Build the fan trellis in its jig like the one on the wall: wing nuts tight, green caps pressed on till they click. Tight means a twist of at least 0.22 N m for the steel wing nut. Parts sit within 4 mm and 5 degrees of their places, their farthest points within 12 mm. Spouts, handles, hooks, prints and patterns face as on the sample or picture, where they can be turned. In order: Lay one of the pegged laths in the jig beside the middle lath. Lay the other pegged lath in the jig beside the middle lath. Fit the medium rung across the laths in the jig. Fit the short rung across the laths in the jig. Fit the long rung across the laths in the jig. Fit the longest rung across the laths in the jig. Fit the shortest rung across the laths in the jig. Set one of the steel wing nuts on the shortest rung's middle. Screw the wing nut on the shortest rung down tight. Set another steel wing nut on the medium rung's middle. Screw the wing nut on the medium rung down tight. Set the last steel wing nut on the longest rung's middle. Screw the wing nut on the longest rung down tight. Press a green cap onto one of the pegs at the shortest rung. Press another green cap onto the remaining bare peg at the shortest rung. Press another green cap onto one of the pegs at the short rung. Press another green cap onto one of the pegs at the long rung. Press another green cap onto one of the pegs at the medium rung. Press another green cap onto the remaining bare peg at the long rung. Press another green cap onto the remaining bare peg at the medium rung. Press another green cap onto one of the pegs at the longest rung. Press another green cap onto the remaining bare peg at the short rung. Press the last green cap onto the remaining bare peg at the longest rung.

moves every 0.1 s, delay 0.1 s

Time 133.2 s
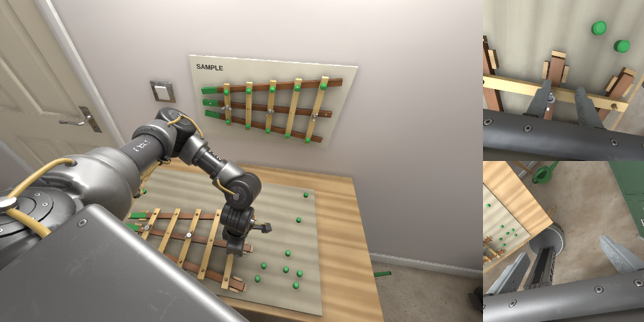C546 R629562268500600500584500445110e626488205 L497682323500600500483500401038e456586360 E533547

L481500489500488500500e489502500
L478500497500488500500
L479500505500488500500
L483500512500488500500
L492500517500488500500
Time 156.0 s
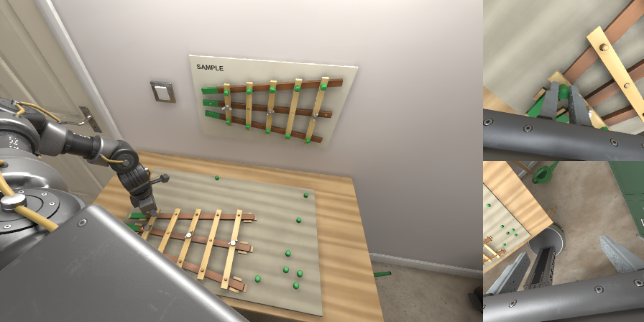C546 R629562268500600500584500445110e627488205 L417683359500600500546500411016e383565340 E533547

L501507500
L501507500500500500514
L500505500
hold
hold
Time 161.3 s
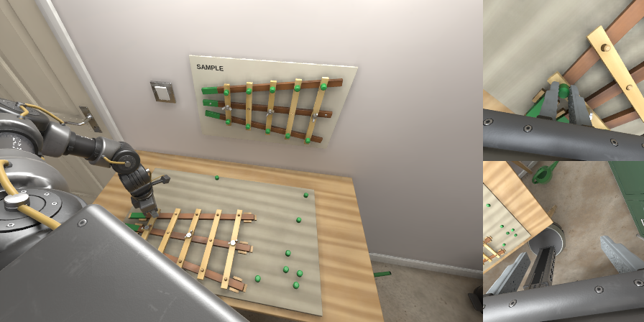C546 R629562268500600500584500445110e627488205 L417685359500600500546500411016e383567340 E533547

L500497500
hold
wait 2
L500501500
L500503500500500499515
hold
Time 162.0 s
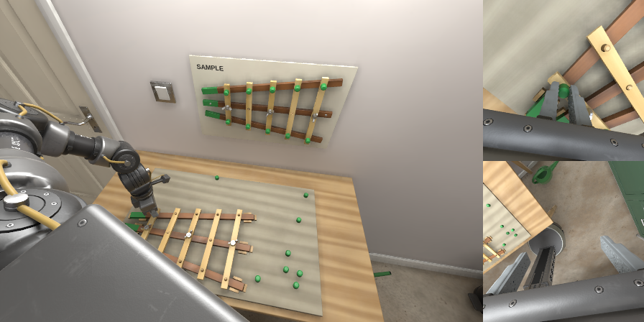C546 R629562268500600500584500445110e627488205 L417684359500600500546500411016e383566340 E533547

hold
hold
hold
L500493499
L502485501
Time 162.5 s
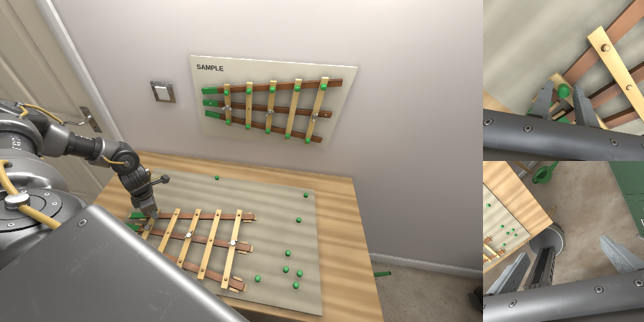C546 R629562268500600500584500445110e627488205 L417685359500600500546500411031e383567340 E533547

L509477508500501500500
L519476515500502500500
L533483528500504500500
L545493538500506500500e537505531
L551499544500509501500e548508536
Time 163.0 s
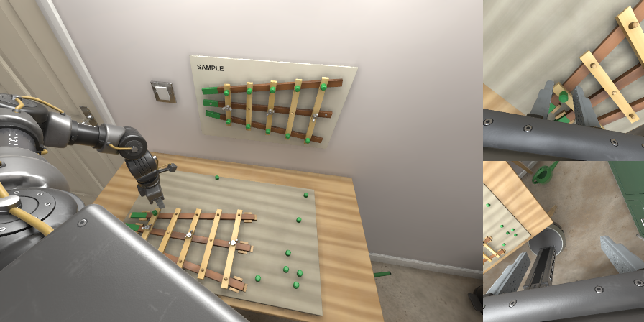C546 R629562268500600500584500445110e627488206 L427675367501600500542500409031e385564342 E533547

L551500546500510501500
L551500544500511500500
L551499543500511500500
L551499543501511500500
L550500543501510500500
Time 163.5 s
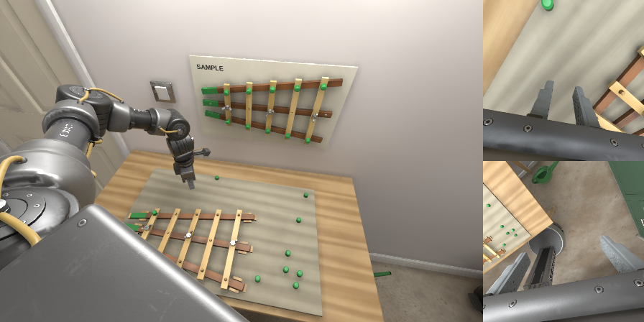C546 R629562268500600500584500445110e627488205 L452675389500600500525499403031e410569358 E533547

L547504540500509500500
L542508536500507500500
L529512525501505501500
L515513514
L504509505501501500500
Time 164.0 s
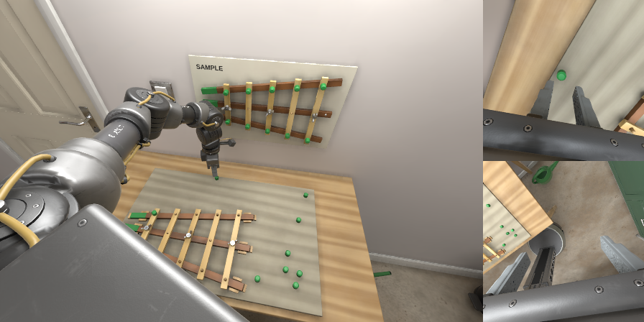C546 R629562268500600500584500445110e626488205 L472679406500600500512500401031e441575364 E533547

hold
hold
hold
hold
L501506500
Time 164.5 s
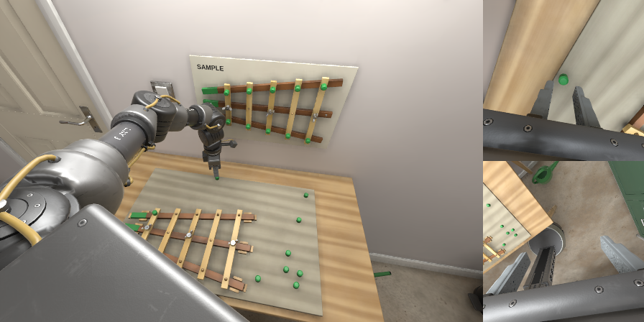C546 R629562268500600500584500445110e627488205 L473681407500600500512500401031e445577364 E533547

L500512500
L499518500
L499519500
L500518500
L500514500
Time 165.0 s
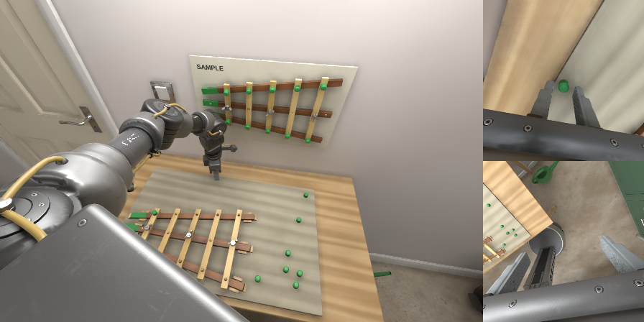C546 R629562268500600500584500445110e627488205 L473687407500600500512500401031e448581362 E533547

L500508500
hold
hold
L499499500500500500469
hold
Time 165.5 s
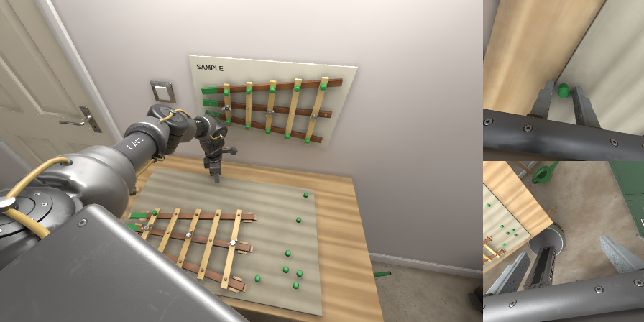C546 R629562268500600500584500445110e627488205 L473690407500600500512500401031e451584361 E533547

L500500500
hold
hold
hold
L500494500
L500486500
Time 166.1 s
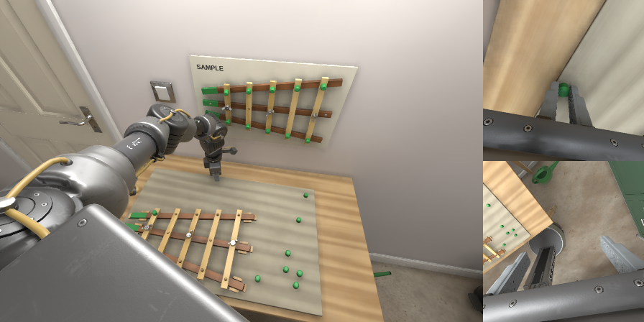C546 R629562268500600500584500445110e627488205 L473690407500600500512500401017e451584361 E533547

L499475500
L498470497
L489471485
L480476473
L470486461
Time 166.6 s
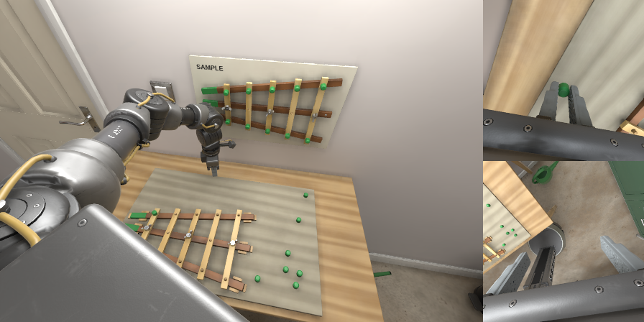C546 R629562268500600500584500445110e626488205 L470678403500600501512501401017e440575364 E533547

L465495453
L463501449e446491486
L463502449
L464502449
L464501449
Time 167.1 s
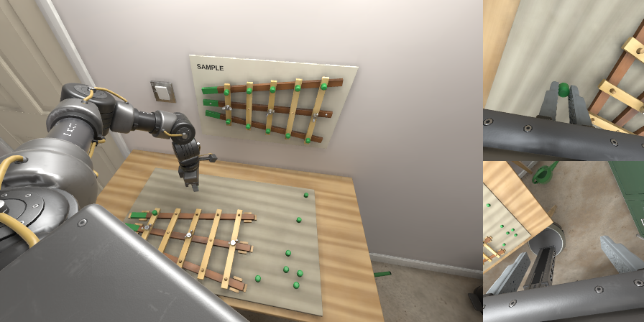C546 R629562268500600500584500445110e627488205 L453676380500600501512501401017e412569358 E533547

L467501453
L470501459
L478501470
L486500481
L494500491
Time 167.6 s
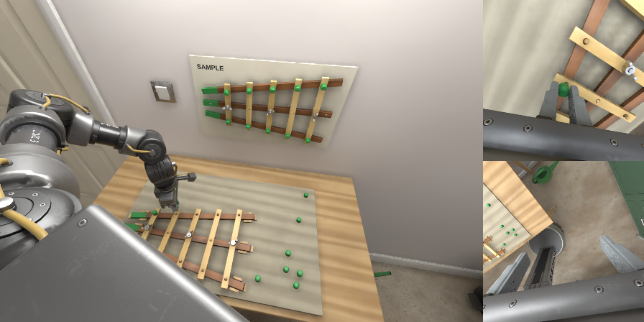C546 R629562268500600500584500445110e627488205 L438676360500600500512500401017e394567349 E533547

hold
hold
hold
hold
L500506500
L500512500
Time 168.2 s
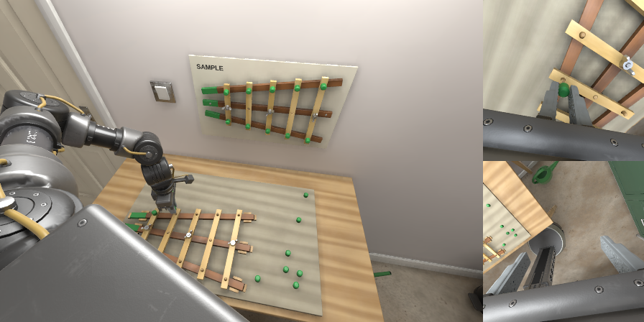C546 R629562268500600500584500445110e627488205 L437676359500600500512500401017e391567347 E533547

L500516500
L500517501
L499516500
L499514500
L500512499
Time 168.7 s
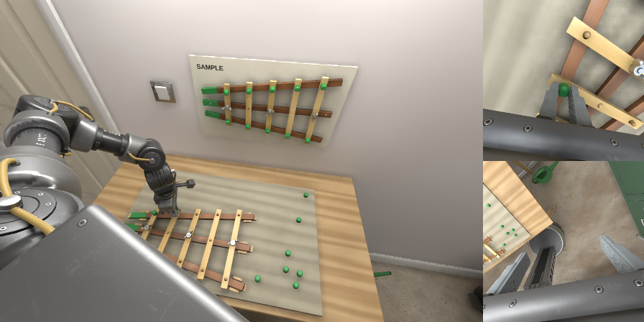C546 R629562268500600500584500445110e626488205 L437684359500600500512500401017e394570348 E533547

L500512499
hold
hold
hold
hold
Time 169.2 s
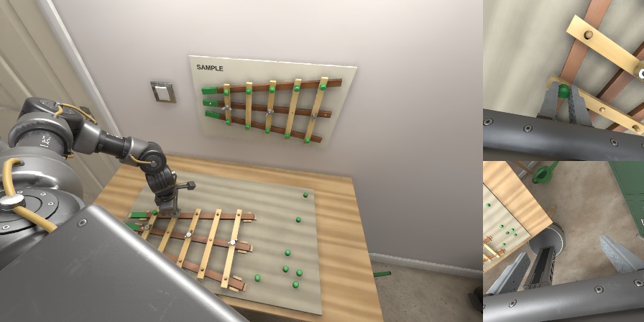C546 R629562268500600500584500445110e626488206 L437686360500600501512501401016e395572349 E533547

hold
L500506499
L500502500
L500499500
L500496500
L500495500
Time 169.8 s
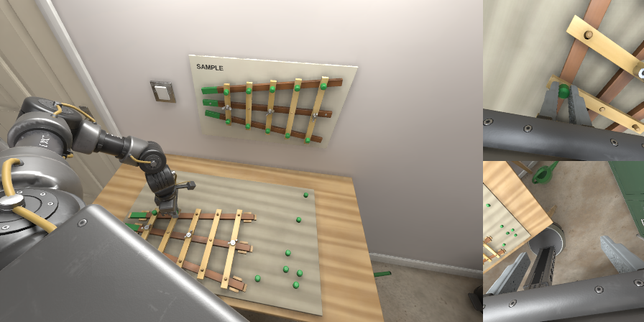C546 R629562268500600500584500445110e627488205 L437685359500600500512500401016e395571348 E533547

hold
hold
hold
hold
hold
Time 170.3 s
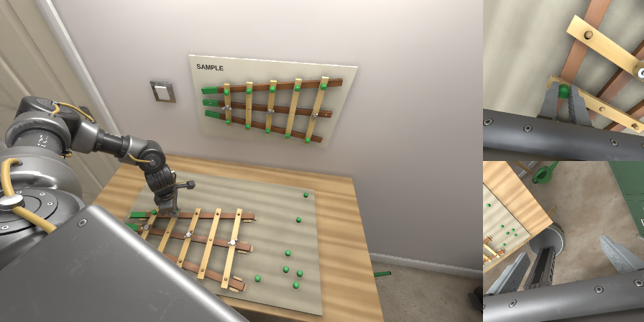C546 R629562268500600500584500445110e627488205 L437684359500600500512500401016e394571348 E533547

L500501500
L500503499500500500515
L500503499
hold
hold
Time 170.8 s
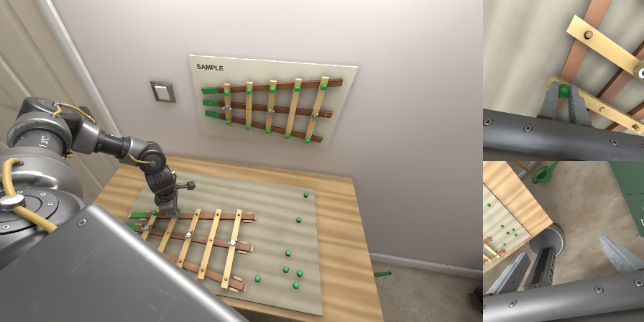C546 R629562268500600500584500445110e627488205 L437685359500600500512500401018e394572348 E533547

L500499500
L500493500
L501485499e498489501
L508476497e499487502
L519473493
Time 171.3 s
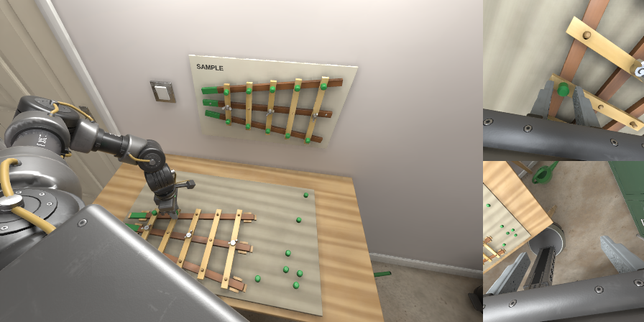C546 R629562268500600500584500445110e627488205 L437684359500600500512500401031e394570348 E533547

L537481487
L552492483
L561500480
L562501479
L562500479
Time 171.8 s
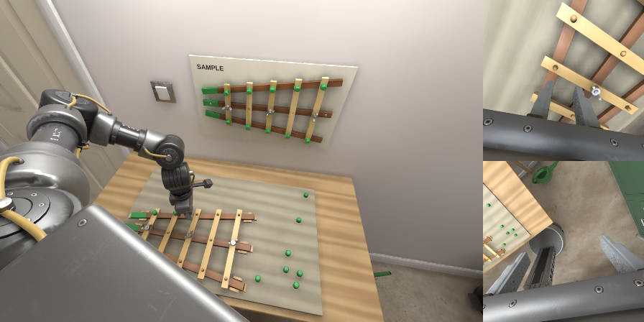C546 R629562268500600500584500445110e627488205 L457675352501600500512500401031e406571355 E533547

L562500478e566513518
L562500478
L562500478
L562499479
L562499479
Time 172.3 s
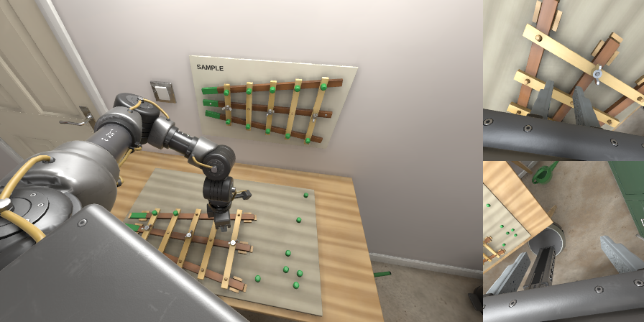C546 R629562268500600500584500445110e627488205 L488676341500600500512500401031e438578363 E533547

L562500479
L561500479
L562499479e566504485
L560500479500500500500e563501482
L556504481
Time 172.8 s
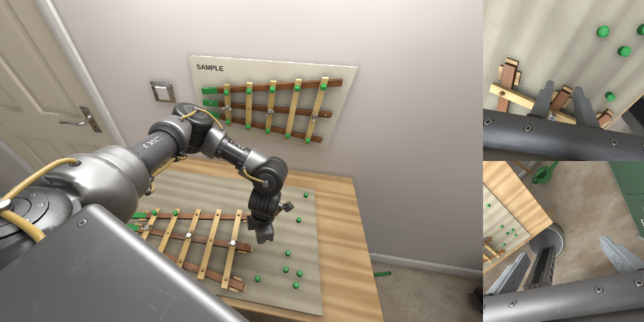C546 R629562268500600500584500445110e627488205 L516675331500600500512500401031e471582359 E533547

L549509483
L534512488
L518513494
L506509498
hold
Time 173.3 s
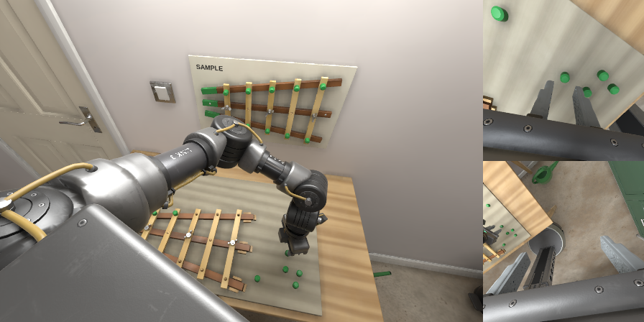C546 R629562268500600500584500445110e626488205 L539679323500600500512500401031e491585349 E533547

hold
hold
hold
L500505500
L500511500
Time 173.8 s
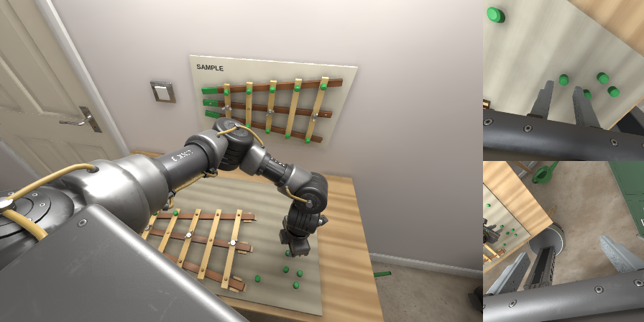C546 R629562268500600500584500445110e627488205 L540681323500600500512500401031e492586349 E533547

L499517500
L500519500
L500518500
L500513500
L500507500
